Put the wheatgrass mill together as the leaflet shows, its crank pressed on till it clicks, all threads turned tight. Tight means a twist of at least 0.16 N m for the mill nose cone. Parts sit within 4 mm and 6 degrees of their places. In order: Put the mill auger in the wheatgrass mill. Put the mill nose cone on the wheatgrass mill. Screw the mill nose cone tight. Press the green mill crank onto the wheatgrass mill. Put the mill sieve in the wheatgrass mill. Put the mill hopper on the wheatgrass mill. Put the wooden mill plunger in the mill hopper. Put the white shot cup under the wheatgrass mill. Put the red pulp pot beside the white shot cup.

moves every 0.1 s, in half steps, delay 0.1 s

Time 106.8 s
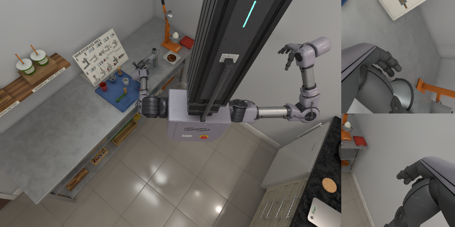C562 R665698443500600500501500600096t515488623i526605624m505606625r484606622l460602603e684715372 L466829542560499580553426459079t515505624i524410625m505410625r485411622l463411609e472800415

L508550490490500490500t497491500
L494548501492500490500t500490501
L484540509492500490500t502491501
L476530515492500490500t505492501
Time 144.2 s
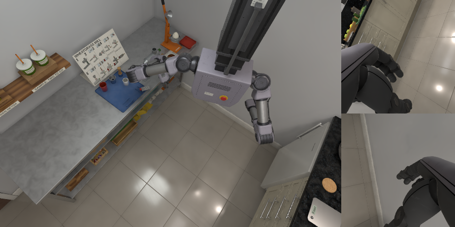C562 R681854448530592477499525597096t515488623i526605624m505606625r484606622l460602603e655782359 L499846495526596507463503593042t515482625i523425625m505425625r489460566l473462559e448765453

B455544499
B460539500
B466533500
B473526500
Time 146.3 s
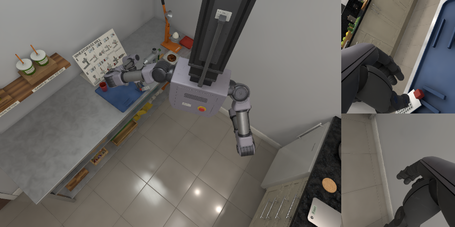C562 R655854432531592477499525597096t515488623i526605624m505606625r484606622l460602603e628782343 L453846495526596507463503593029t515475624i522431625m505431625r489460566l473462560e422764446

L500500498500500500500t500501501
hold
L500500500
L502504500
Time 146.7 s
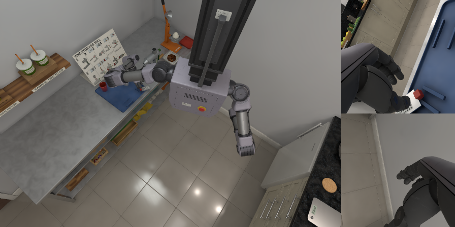C562 R655854432531592477499525597096t515488623i526605624m505606625r484606622l460602603e628782343 L453846495526596507463503593030t515476625i523431625m505431625r489460567l473462560e422764446

L503520503
L505536503
L507548504
L507550504
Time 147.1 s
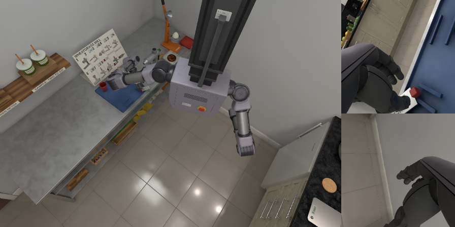C562 R655854432531592477500525597096t515488623i526605624m505606625r484606622l460602603e628782343 L454852495527596507463504593030t515476625i523431625m505431625r489460567l473462560e427773444

L505548503
L506536501
L502522500500502502500
hold
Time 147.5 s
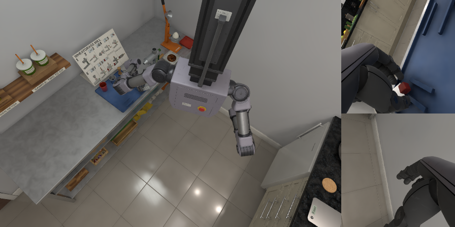C562 R655854432531592477500525597096t515488623i526605624m505606625r484606622l460602603e628782343 L455860496527596507464504593030t515476625i523431625m505431625r489460567l473462560e434782444

hold
hold
Lt500497500m500501501
Lt500494500i500504501m500504501
Li500504500m500505500
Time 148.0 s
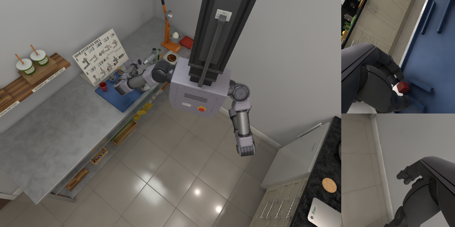C562 R655854432531592477500525597096t515488623i526605624m505606625r484606622l460602603e628782343 L455860496526596506464504593026t515473625i522431625m505432626r489460567l473462560e434782444

Lt500495500i500505500m500506500
Lt500495500i499506500m500506500
Lt500495500m500505500
Lt500495500i499506500m500506500
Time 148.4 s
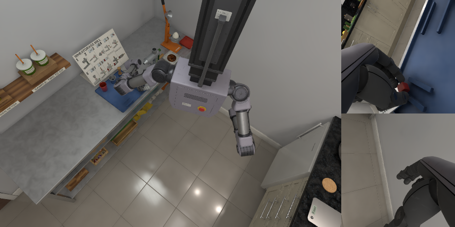C562 R655854432531592477499525597096t515488623i526605624m505606625r484606622l460602603e628782343 L455860496526596506464504593014t515467625i522438626m505439626r489460567l473462560e434782444

Lt500500499i499506499m500501499
Lt501490496i500505498m500505497r500500498l500500499
Lt502479493i499508497m500508496r500500497l500500497
L500496500t503472489i499511496m500511495r500500497
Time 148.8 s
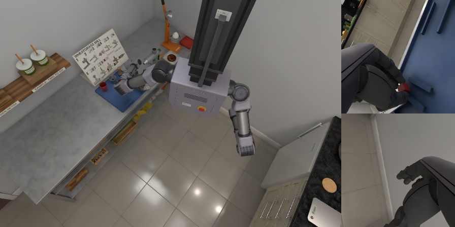C562 R655854432531592477499525597096t515488623i526605624m505606625r484606622l460602603e628782343 L455860496526596506464504593011t515466624i522440625m505441625r489460565l473462559e434782444

L500472500500498500500m500512495r500500497l500500497
L503448503500494500500t503477490i499515494r500500497
L522442513500474500500t504478491i499517493m500508496r500500497l500500498
L544450524500450500500i499518493r500500497l500500498
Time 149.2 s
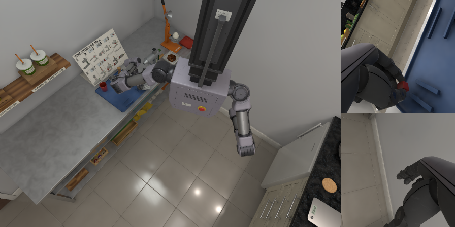C562 R655854432530592477499525597096t515488623i526605624m505606625r484606622l460602603e628782343 L457852497525596509457503590006t514462623i522438626m505445624r489460561l473462555e427773444

L559462529498436500500
L563466532498432500500t505478491m500507497r500499497l500499498
L564470534498428500500
L562472534498428500500
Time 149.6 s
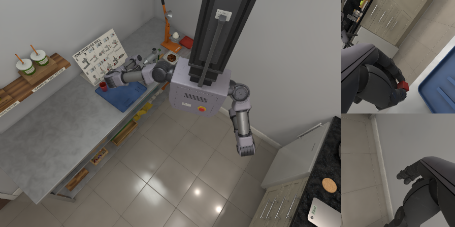C562 R655854432531592477499525597096t515488623i526605624m505606625r484606622l460602603e628782343 L469845503517597517421503561006t514462623i522438626m505445624r488459557l473461553e420761445

L562472534500430500500m500506497r500499499l500499498
L562472534500430502500
L564472534500430502500
L564472534500432500500
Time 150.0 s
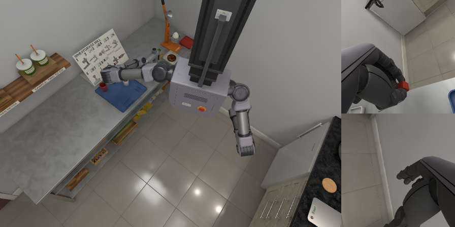C562 R655854432531592477499525597096t515488623i526605624m505606625r484606622l460602603e628782343 L480839510505598521401502516006t515462623i522438626m505445624r488458557l472460551e418756444

L566472534500430500500
L566472536500428500500
L565470538502428500500
L563468540502428502500
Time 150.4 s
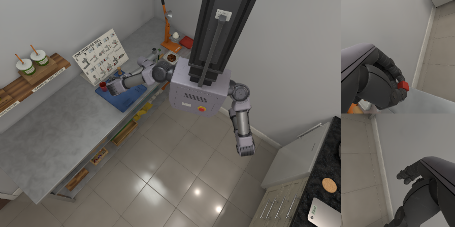C562 R655854432531592477500525597096t515488623i526605624m505606625r484606622l460602603e628782343 L493833517495598520405502468006t515462623i522438626m505445624r488458557l472460551e432781432

L553472540502434502500
L539476539500442502500
L508484539500460502500
L484492536500478502500
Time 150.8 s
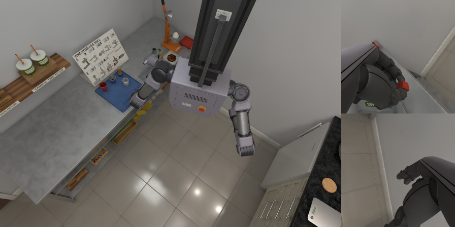C562 R656854432531592477500525597096t515488623i526605624m505606625r484606622l460602603e628782343 L501829524487598516424501435006t515462623i522438626m505445624r488458557l472460551e462803429

L477498524
hold
Lt505478491i498518493m500505498r500499499l500499500
hold
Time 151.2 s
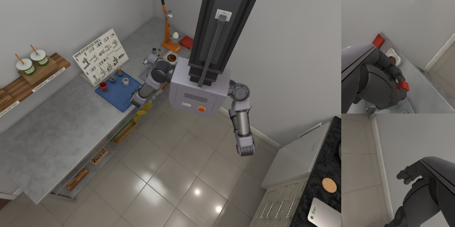C562 R655854432531592477500525597096t515488623i526605624m505606625r484606622l460602603e628782343 L498828527486598515427500432006t515462623i522438626m505445624r488458556l472460551e459802432

hold
L498500502502496500500
L498502502502492498500
L498502502504488499500
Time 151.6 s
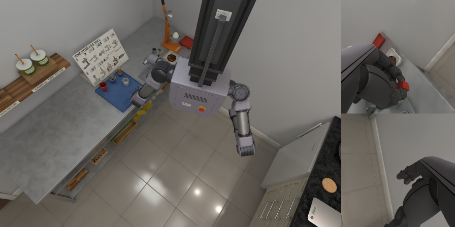C562 R655854432531592477499525597096t515488623i526605624m505606625r484606622l460602603e628782343 L497828528486598516428501431006t515462623i522438626m505445624r488457556l472460551e460802432

L498502502504488499500
L497502503504490499500
L495502503502490498500
L493502503502490498500
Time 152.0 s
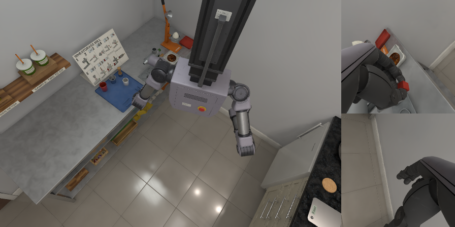C562 R655854432531592477500525597096t515488623i526605624m505606625r484606622l460602603e628782343 L496829528486597517434504425006t515462623i522438626m505445624r488457556l472460551e462804429

L493500503502492498500
L492500507
L490500508502498500500
L491500506t505478491i498519492m500504498
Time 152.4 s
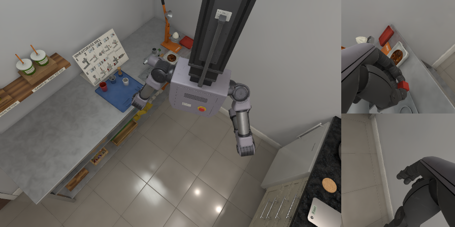C562 R655854432531592477500525597096t515488623i526605624m505606625r484606622l460602603e628782343 L495829529486597518437505423006t515462623i522438626m505445624r488457556l472460551e462803429

L491500502
L493500503500496500500
L497500505500490500500
L500500508500488500500
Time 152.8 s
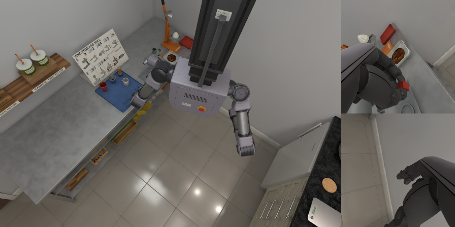C562 R655854432531592477499525597096t515488623i526605624m505606625r484606622l460602603e628782343 L493829530485597518440505420006t515463624i522438626m505445624r488457556l472460551e461803429

L502500511500488500500
L499498512500490500500
L499498512500490500500
L500500510500490500500
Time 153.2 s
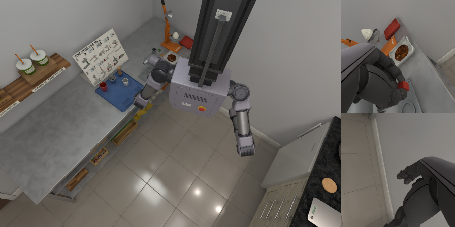C562 R655854432531592477499525597096t515488623i526605624m505606625r484606622l460602603e628782343 L493829532484597516446505416006t515463624i522438626m505445624r488457556l472460551e465805430

L499500512500490500500
L496500511500492502500
L494500511502494502500
L492500509502496500500
